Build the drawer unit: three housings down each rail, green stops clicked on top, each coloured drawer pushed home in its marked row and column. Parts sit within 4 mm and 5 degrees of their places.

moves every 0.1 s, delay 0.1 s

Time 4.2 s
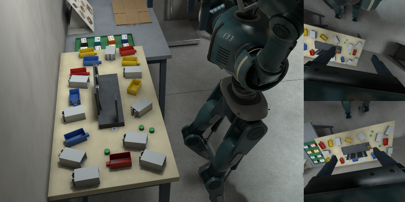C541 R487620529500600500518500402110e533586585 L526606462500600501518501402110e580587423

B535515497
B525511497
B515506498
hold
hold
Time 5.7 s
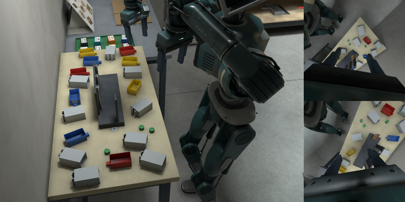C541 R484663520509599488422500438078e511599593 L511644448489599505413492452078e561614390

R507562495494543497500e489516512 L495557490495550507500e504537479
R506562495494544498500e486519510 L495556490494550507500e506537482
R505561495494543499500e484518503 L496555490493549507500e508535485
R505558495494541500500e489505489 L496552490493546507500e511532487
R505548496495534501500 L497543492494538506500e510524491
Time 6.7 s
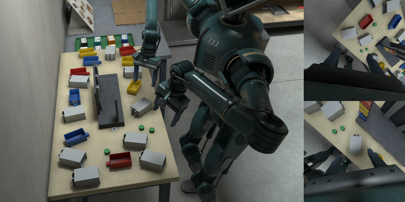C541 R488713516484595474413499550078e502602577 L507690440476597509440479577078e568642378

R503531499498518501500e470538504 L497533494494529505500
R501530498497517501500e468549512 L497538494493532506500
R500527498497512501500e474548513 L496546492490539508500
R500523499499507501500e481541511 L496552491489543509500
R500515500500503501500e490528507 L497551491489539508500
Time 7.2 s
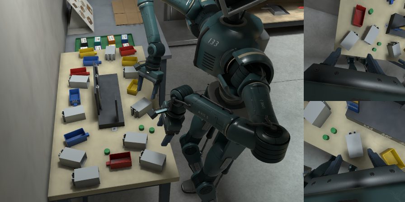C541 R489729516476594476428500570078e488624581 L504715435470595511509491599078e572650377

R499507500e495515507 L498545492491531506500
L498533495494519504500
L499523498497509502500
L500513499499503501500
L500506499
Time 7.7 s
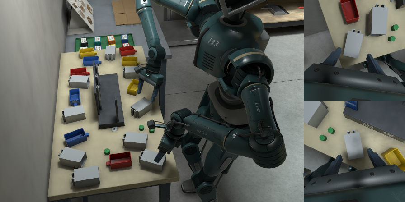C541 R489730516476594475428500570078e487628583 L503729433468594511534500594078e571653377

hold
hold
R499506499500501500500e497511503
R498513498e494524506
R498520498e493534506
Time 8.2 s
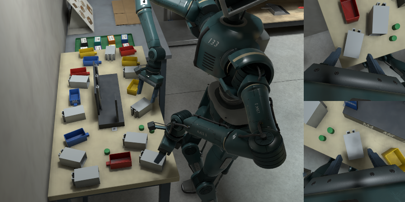C541 R489733515476594476429500570078e486633584 L503729433468594511534500594078e571654377

R498524499e493535507
R499525499e495536507
R499523500e498535507
R500517500e499525507
R500511500e500516504
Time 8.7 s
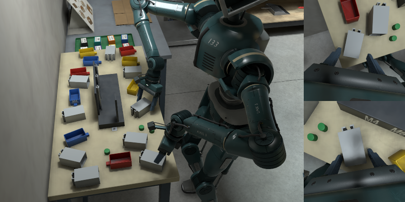C541 R488744515476594476429500570078e483650588 L503729433468594511534500594078e571653377

Re500508503
R500502500
hold
R501501500500501500470
hold
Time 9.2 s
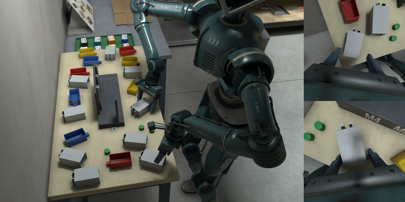C541 R488746515475594476429500571077e484653588 L503729433468594511534500594078e571653377

hold
hold
hold
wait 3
R500495500500500500490
R499489501e502497509
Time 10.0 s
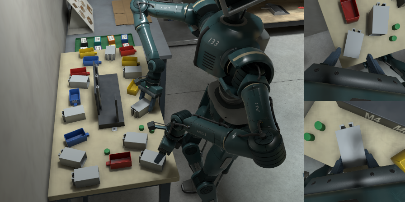C541 R488745515475594476429500571056e484652588 L503729433468594511534500594078e571653377

R495475502500501500500e505491515
R490462504500504500500
R479454508500510500500
R469453512500515500500
R463456515500519500500e512473516
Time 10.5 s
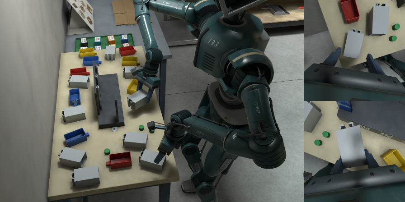C541 R480726519473594479440500580056e488642597 L503729433468594511534500594078e571654377

R461458516500521500500e512474514
R460459516500522500500e511478511
R461461516500521500500e509483507
R463464516500519501500
R467469514500515501500
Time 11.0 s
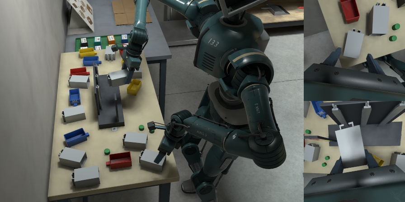C541 R461706526468594490471501596056e493631603 L503729433468594511534500594078e571653377

R474480511500510500500
R481489507500505500500
R491498503
R497502501
hold
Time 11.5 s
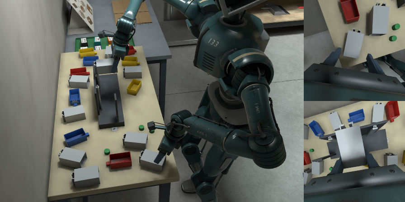C541 R451699531466594494483501599056e494630603 L503729433468594511534500594078e571654377

R500501500
hold
hold
R501503500501500501500
R501506501
R501507501
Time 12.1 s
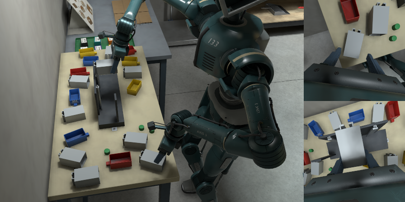C541 R451700531466594494483500599056e494631603 L503729433468594511534500594078e571654377

R500506500
R500505500
R500506500
R501507500
R500507500
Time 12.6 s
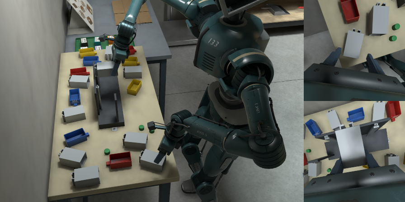C541 R451703531466594494483500599056e493632603 L503729433468594511534500594078e571653377

R500506500
R500505500
R500504500
hold
R500501500
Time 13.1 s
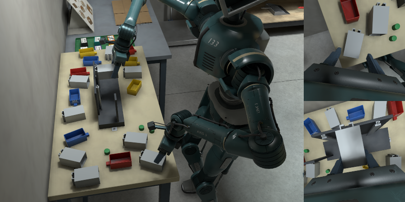C541 R451706531466594494483500599056e493633602 L503729433468594511534500594078e571653377

hold
hold
hold
R500505500
R500511500e498502497
R500522500e496506496
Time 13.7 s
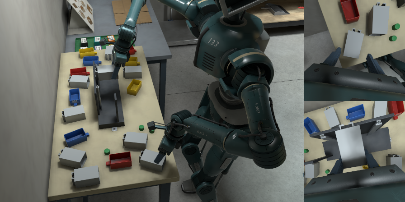C541 R452709531466594494483500599056e492634602 L503729433468594511534500594078e571654377

R500532500e493514493 L500501500
R500538500e492518493 L499506499
R500539500e492520492 L498513498
R500538500e493519493 L498520498e493507500
R500535500e494518493 L499524498
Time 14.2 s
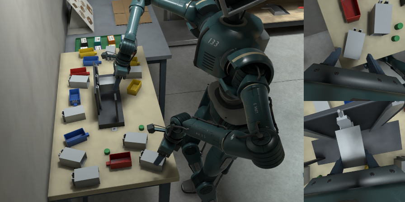C541 R451728531466594495483499599056e488643598 L502734433468594511534500594078e569655377

R500529500 L500524499
R501522500 L500523500
R500512500 L500517500
R500506500 L500511500
L500505500
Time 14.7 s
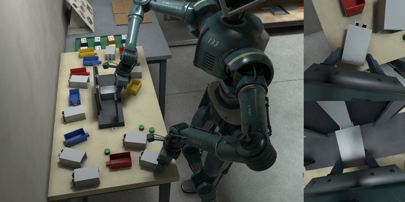C541 R451738531465594494483500599056e487649596 L502745432468594511533500594078e565658377

hold
L500500500
R501501500500500500513 L500500500500500500470
hold
R500501500
hold
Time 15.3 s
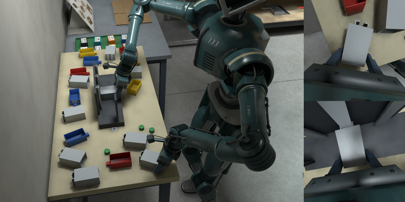C541 R451738531465594494483500599069e487649596 L502745432468594511533500594061e565658378

hold
hold
hold
L500500500500501500490
hold
hold
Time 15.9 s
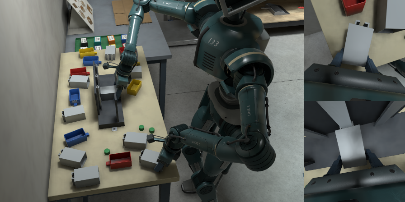C541 R451738531465594494483500599069e487649596 L502745432468594511534500594056e565658378

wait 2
R502496500 L500495500
R504489501 L500488500500499500500
R507474502 L499472501
R510460504500501500510e509476512 L497457503500498500500
R511453510e513474516 L492448511500496500500
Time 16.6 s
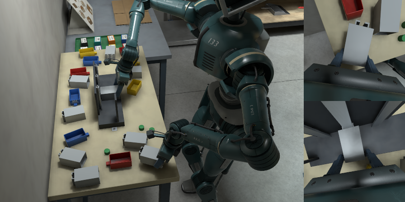C541 R455725532465594494484500599078e489643600 L502731433467594511532500595056e569655377

R512458520500502499500e519477526 L487446519500494500500
R515477536500503499500 L481450529500492500500
R520497549500503500500 L477457536500491500500
R523510555500503500500e539522552 L473464542500491500500e442474521
R523514555500503499500e546531551 L470469545500491500500e438474530
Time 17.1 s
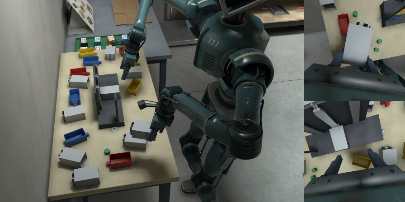C541 R464718551465594496488500599079e504641621 L492709449467594507519500598056e549645383

R522516554500503499500e551530545 L469476547500491501500e441476537
R522517553501503500500e556526540 L469481548500491501500
R521518549501503500500e555523532 L469482550500492501500
R518518543500502500500 L469483551500492500500
R512517530500502500500 L468485550500491500500
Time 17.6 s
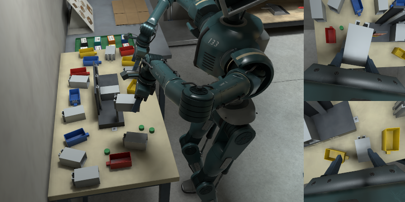C541 R475727578465594497493500600079e533655640 L476698475466594501502500600056e521634406

R508516517 L468486550500491501500
R503511507 L467487551500492501500e471493556
R500506502 L469490550500492501500e477495556
R500503500 L471496547500493501500e481501555
L475504540500494501500e486507547
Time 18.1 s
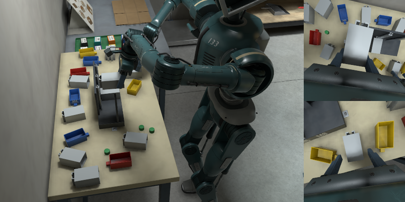C541 R477733583465594498494500600079e537656641 L458693505467594495486501599056e506632436

L482511527e491510532
L490517514500499501500e495510517
L495514504
L499507500
hold
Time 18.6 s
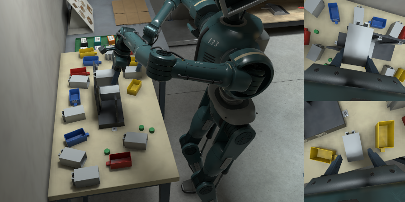C541 R477733582466594498494500600079e537656641 L454698510467594494483500599056e503636446

hold
hold
L502503501501500501500
L503506503
L503507502
L502506501
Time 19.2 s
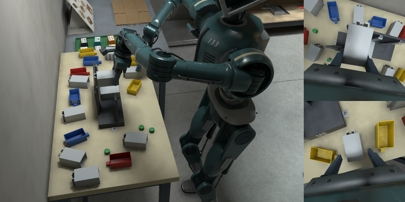C541 R477733582465594498494500600079e537656641 L455700511466594495483499599056e503637446

L500506500
L500506500
L500507500
L500507500
L500506500
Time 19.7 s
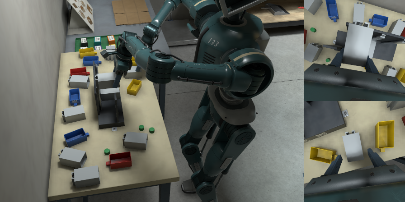C541 R477733582465594498494500600079e537656641 L455704511466594495483499599056e503639446

L500505500
L500504501
hold
L500503500
hold
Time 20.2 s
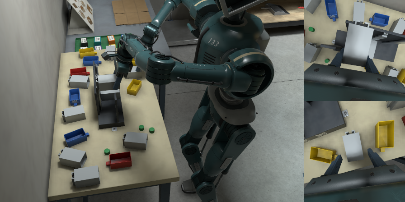C541 R477733582466594498494500600079e537656641 L455706511466594495483499599056e502640446

hold
hold
L500505500
L500511500
L500523500
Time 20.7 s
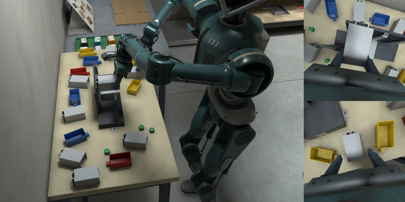C541 R477733582465594498494500600079e537656641 L455707511466594495483499599056e502641446

L500533500
R500505500 L500538500e498517503
R500510499 L501538500e498517505
R501516499500501500500 L501538500e498520506
R500520499 L500536500e499520504
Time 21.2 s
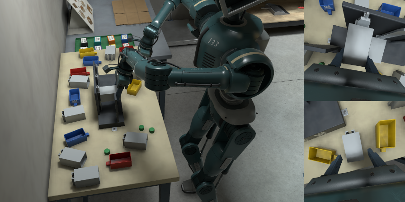C541 R477735582466594498494500600079e535656641 L455725511466594495483499599056e501651448

R500521499 L500529500
R500519499 L500521500
R501514500 L501513500
R501509500 L501507500
R500504500e500503499
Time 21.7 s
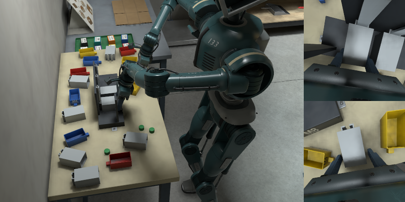C541 R478745582466594498495500600079e530657639 L455737511466594495483499599056e501657450

Re502504500
hold
R500500500500500500469 L500501500501500500512
hold
hold
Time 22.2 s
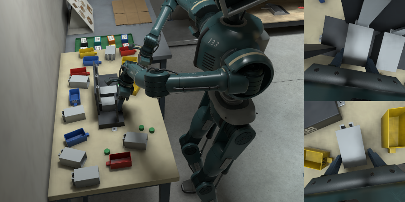C541 R478746582465594498495500600071e531658639 L455738511466594495483499599062e501658449

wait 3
L500500500
hold
hold
R500495500 L502496501
R499488500 L505489501
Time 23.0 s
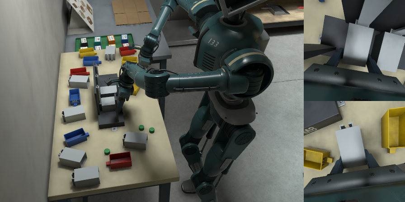C541 R478746582466594498495500600056e531658639 L455738511466594495483499599068e501657449

R496474496 L513477502500501500500
R492462491 L524471503500502500510
R483455482500498500500 L538477499500504500500e502479487
R476455474500497500500 L547490490499506500500e504481480
R471458470501496500500 L540498470499507499500
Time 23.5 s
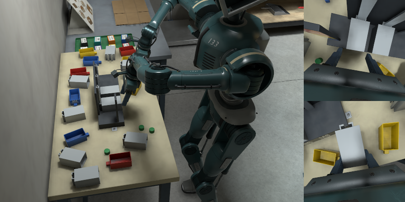C541 R472728577466594497493500600056e528655638 L468727511465594497488499599078e502648443

R470459468500496500500e464484481 L529501453500508499500
R468459466500496501500e462480476 L520501443500508499500
R469461466500496501500e465481475 L516501441499508499500
R471466468500497500500e468483474 L513502441499509499500
R474471472500497500500 L511502443500509499500
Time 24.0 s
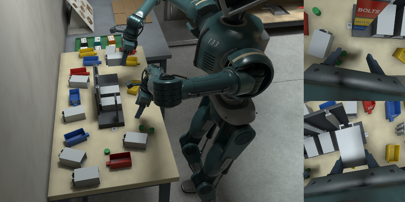C541 R456707559466594496486500599056e509646626 L481727485465594501503500600078e513643414

R480481479500498501500 L510503447500507499500
R486491486 L509505453500505500500
R493498493 L506509467499503500500
R498502498 L504511480499502499500
L502510491
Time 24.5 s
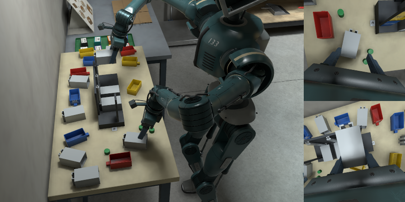C541 R448700551465594495484499599056e502643620 L485730461466594505513500599078e528643396

L500506497500500500500
R500500500
hold
hold
R500503500
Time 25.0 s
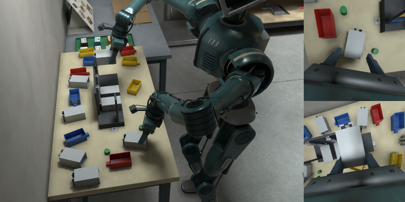C541 R448700551465594495484499599056e503643620 L486732460466594505514500599078e528644396

R500506500
R500507500
R500507500
R500507500500499500500
R500506500
